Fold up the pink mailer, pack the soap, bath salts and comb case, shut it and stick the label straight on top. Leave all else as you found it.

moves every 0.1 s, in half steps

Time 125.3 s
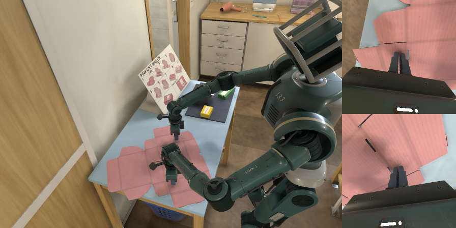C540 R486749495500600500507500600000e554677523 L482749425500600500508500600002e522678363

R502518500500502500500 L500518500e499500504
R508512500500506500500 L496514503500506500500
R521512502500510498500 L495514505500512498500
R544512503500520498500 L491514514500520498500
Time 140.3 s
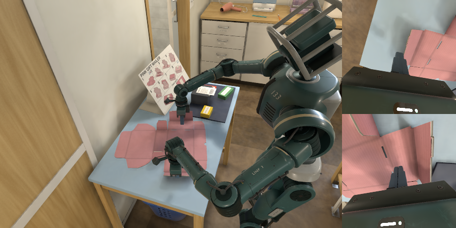C540 R495745521499600491510509599000e563677556 L487734426500600505507495600000e526673356

R492510502508496498500 L509504594490500500500
R493508504508498500500 L507524594494500501500
R494510501508498500500 L506538591496500501500
R493510504508498500500 L505560576496500501500
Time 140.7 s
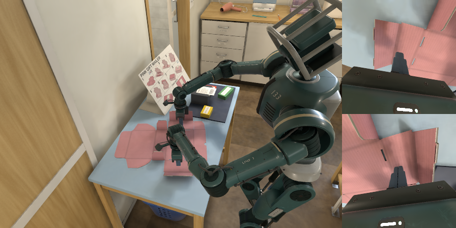C540 R494748522500600497508503600000e561677554 L489740446501600500506500600000e520677375

R493510504508498498500 L504570560
R496514501506498499500 L503554534
R500516500 L502530510
R500516500 L500514500e500500500
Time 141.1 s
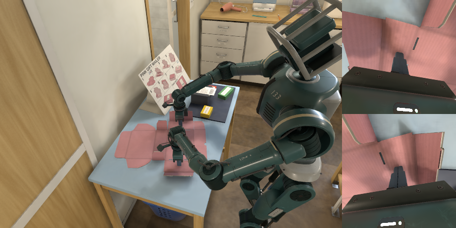C540 R493750522500600501507499600000e559678551 L489749452500600500506500600000e520682385

R500512498 L500510500
hold
hold
R502510491e498498500 L498510492500502498500
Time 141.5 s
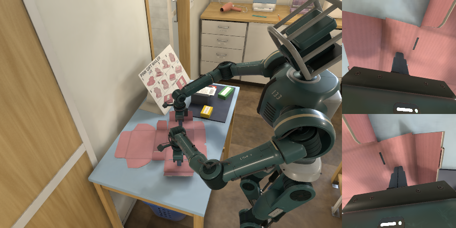C540 R493750522500600501507499600000e559678551 L489749452500600500506500600000e520681385

R504510481498502500500 L498510482500504498500
R510510461498506498500 L494510462500506500500
R515510446500508498500 L493508446500508500500
R518508437500508498500 L491508436498508498500
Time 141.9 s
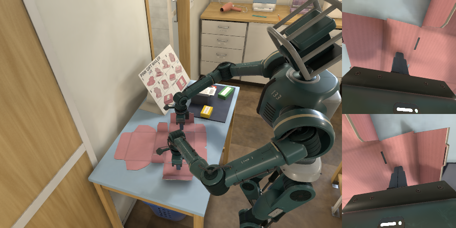C540 R494750514499600501512499599000e558679550 L488749445500600501512499599000e521681379

R518508437500510498500 L491508438498508498500
R518508439500510498500 L492508440498510498500
R517508441498508498500 L492508442498510498500
R515508454498506498500 L494508452
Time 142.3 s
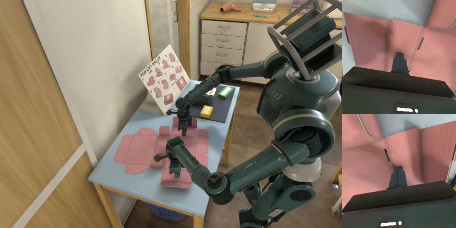C540 R498750502499600500518500598000e556681547 L486749434500600501518499598000e522680370

R509508472 L496508468498504500500
R505508487500502498500 L498508482
L498508490498500498500
hold
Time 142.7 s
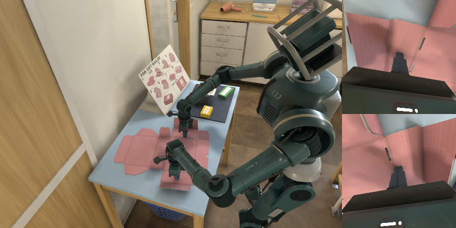C540 R498750500500600501520499598000e556681545 L486749431500600501520499598000e523680368

R502508498
L498504492e498492498
L497488486498498500500
L494466479500496500500
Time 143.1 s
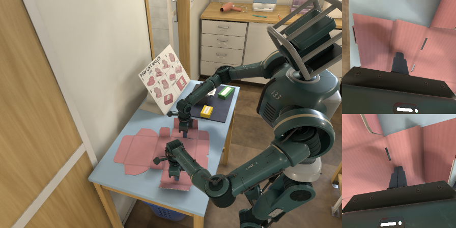C540 R498750500500600501520499598000e556681545 L486747430500600500519500598000e523678367

R502510498 L488444464
L486438442504498499500
L484448424505498497500
L483468416507500496500
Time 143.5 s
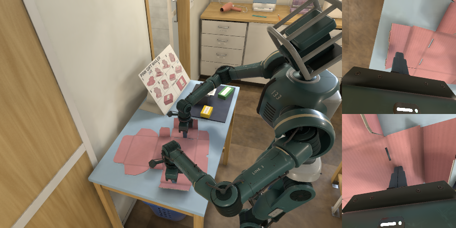C540 R498750500500600501520499598000e556681545 L483736416501600503517497598000e526672356

R502512498 L485508427506500499500
L492542451504500499500
L497540484
L501516514502500500500
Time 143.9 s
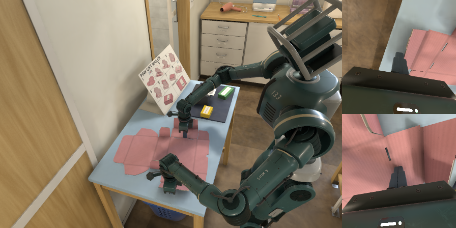C540 R498750500500600501520499598000e556681545 L482741408501600507517493598000e530673349

L504494528
L506484538e487492515
L507484545
L507488544
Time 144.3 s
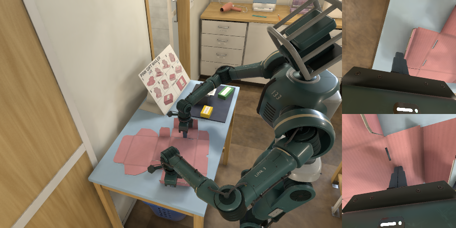C540 R498750500500600501520499598000e556681545 L483738416501600507517493598000e527672352

L504514530494500501500
L502538518488500502500
L504544518490500500500
L505536524494500501500
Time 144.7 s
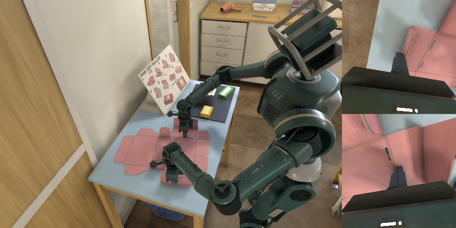C540 R498750500499600501520499598000e556681545 L484741421499600501517499598000e525674358

L505540525496500499500
R500508500 L506540527
R499488506 L504540520502500498500
R497464517500496498500e502476520 L498522502504500499500
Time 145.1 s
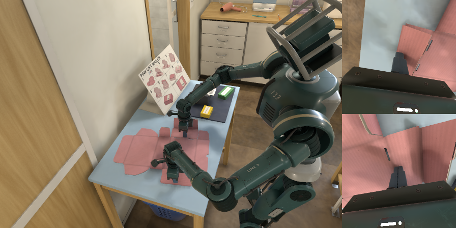C540 R498749501500600500519499598000e556681546 L484746425500600500517500598000e524677363

R496436531498496500500e504464530 L500502490506500499500
R498426541496498501500e512462538 L499500486506500499500
R503434553494498501500 L497504486506500499500
R507442564492500500500 L497504486508500498500
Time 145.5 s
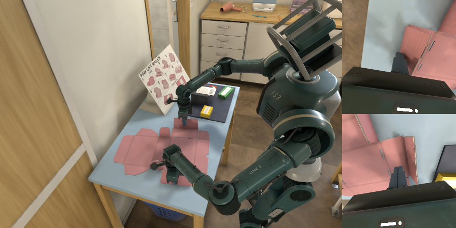C540 R499734511499600497517503598000e559673554 L484746422501600505518495598000e525677360

R513466573488500500500 L499504486508500498500
R513492575488500500500 L500504488506500499500
R509530555490500502500 L498502488506500499500
R504560530492500502500 L495502487506500499500
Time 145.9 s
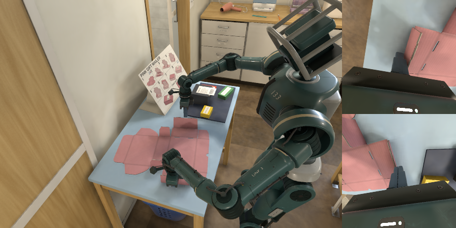C540 R501735524498599489517511598000e568672563 L484746420502599510518490598000e527677356

R500578502494500501500 L495506487506500499500
R499584486496500501500 L498508488506498499500
R497562484 L499516494504500499500
R503566485e490520482 L498526502502500500500
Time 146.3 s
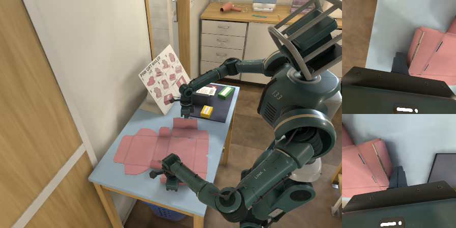C540 R501750522498599486517514598000e569679561 L483749418502599513517486598000e529677354

R494532491 L497520507
hold
hold
R496506493 L504506507
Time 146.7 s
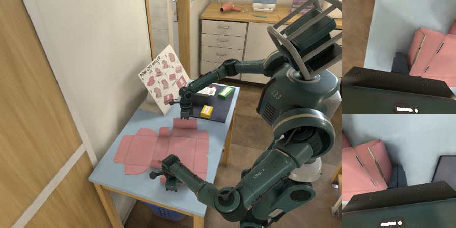C540 R501751522498599487517513598000e568679559 L483750418502599513517486598000e529678355

R494506489 L503506516
R491508487 L504508522
R491506484 L504504522502498498500
R490490482496498501500 L504488522
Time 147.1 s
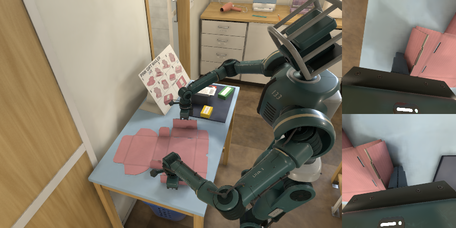C540 R500751521498599488518512598000e567679558 L484750421502599513516487598000e528679357

R492470483 L501470516
R494456483 L501456516
R495452476 L505454524e488476502
R494454469 L504458532e487480509
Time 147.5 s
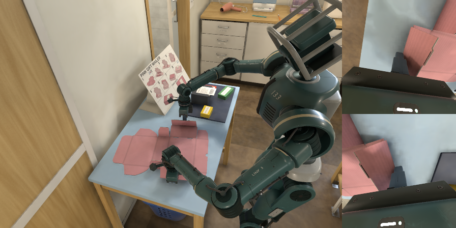C540 R499742518498599488517513598000e566677559 L484741424502599513515487598000e526675357

R492460463498498500500 L506462538
R494466458 L507468544
R494476460 L506480538
R499500496 L500502502
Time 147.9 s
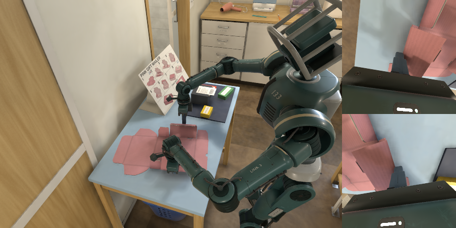C540 R498736512498599487516513598000e563675557 L485734430502599513516487598000e524673360

R506522538 L494524460
R510538557 L492538440
R509536555 L492538442
R507522535 L495524464
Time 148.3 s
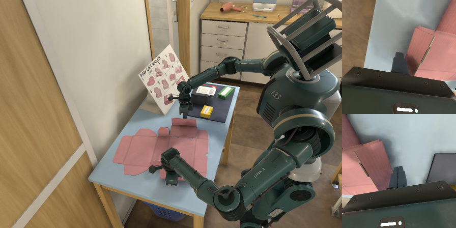C540 R500743523498599487516513598000e567676560 L484742419503599514516486598000e528675354

R502508512 L498508488
hold
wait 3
R498498500
hold
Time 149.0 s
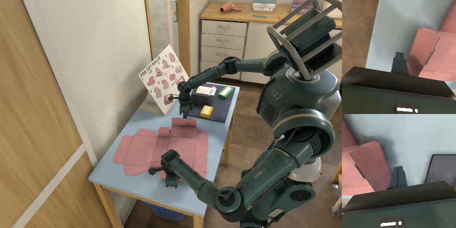C540 R500743524498599487516513598000e568677561 L484742418503599514516486598000e528675353

hold
hold
R534504497504500509500 L533504493498500511500
R570508492508500517500e563494546 L569508486498498521500
R585508489510502520500e569492547 L587508484497498523500
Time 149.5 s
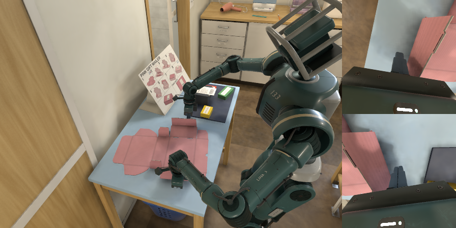C540 R507744523492599490515511598000e575676566 L491743417495599513516488598000e532675347

R579512486512502518500 L583510487494498522500
R569524478515500513500 L573522499489498518500
R555530470518500511500 L564530511485498515500e500520512
R531530473513502505500 L540530516489498508500
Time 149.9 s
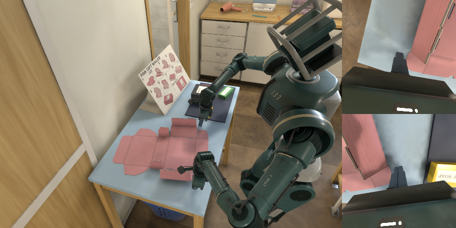C540 R522748518480598501515502599000e583678570 L508747416480598505516498599000e537677343

R508524480 L513524516
R497514484 L503516516
R496506480 L502506520
R496490480 L502490520
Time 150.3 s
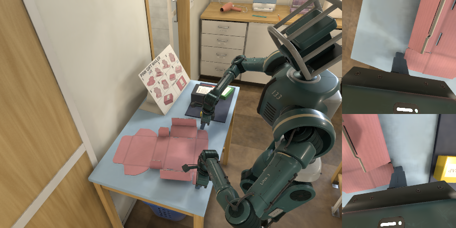C540 R523750515479598504516499599000e581680568 L509750419479598503515500599000e536680346

R497472484 L501470516
R496456482 L502456518
R497454476 L505454524
R494460471 L504460530
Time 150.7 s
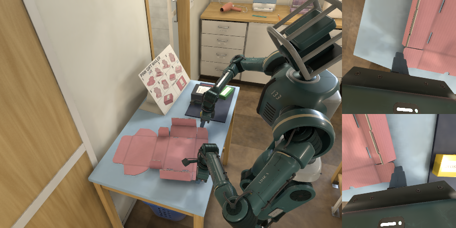C540 R523743512480598505517499599000e579678568 L510742422479598502515501599000e534678347

R494470471 L504468530
R499496496490498502500 L499496504510502498500
R503524524484498501500 L495524475516502497500
R504546532480498502500 L493546467518502496500
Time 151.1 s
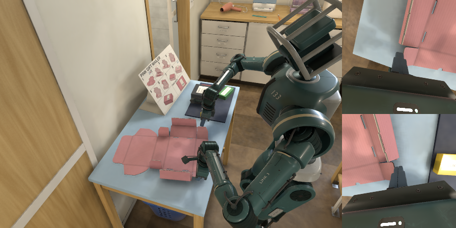C540 R523742512479598499516504599000e582677569 L510741422481598508516495599000e536677345

R502546520480498504500 L496546480518502498500
R499520494488498502500e511500504 L501520506512502500500e510500488
R494486469e482498493 L504486532e484498513
R492462451 L506464550502500500500
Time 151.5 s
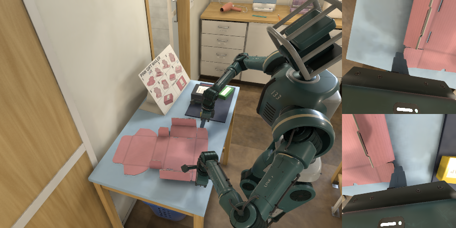C540 R522746513478597491515512598000e585677571 L509745421481597515516488598000e538677342

R491456435496498501500 L512456567
R487470419492496502500 L513468583510502498500
R487494419492498500500 L513494585509502496500
R488508429494500499500 L511510571
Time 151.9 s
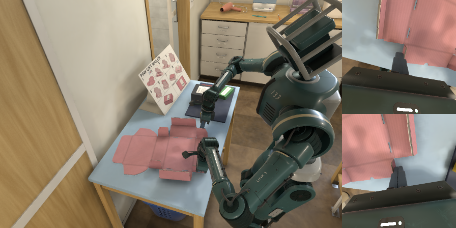C540 R520739498477597488514515598000e576680565 L512738436482597519517484597000e532680351

R491528435 L513528563
R494550452 L510550549
R496558470e489526474 L506558531e500526531
R499538486 L503538514
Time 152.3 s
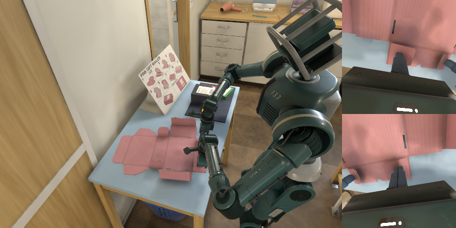C540 R518748487478597487514517598000e571687557 L514747447483597519517483597000e530687362

L501514504
R499508496
R501508496498498500500
hold
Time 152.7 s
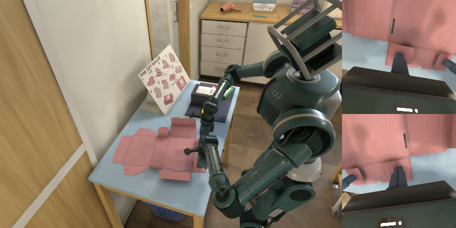C540 R518749487477596487514516598000e571687557 L514748447482597519517484597000e530687362

hold
R500464510500500498540 L494462491502500500540
R500422529500500498540 L489420476502500500540
R502408559498500500540 L485408448500500502540
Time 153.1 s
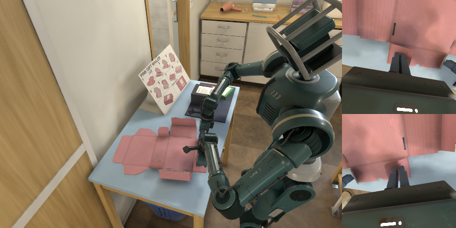C540 R518741490478597487514517598011e571683560 L512740444483596520517483597008e529683359

R511426573500496500540 L484426434500500500540
R510458547506472499540 L478460470497500496540
R502484512512446500540e491474506 L471486518493500493540
R499498496516434499540e474480495 L468498543490500492540e463496561
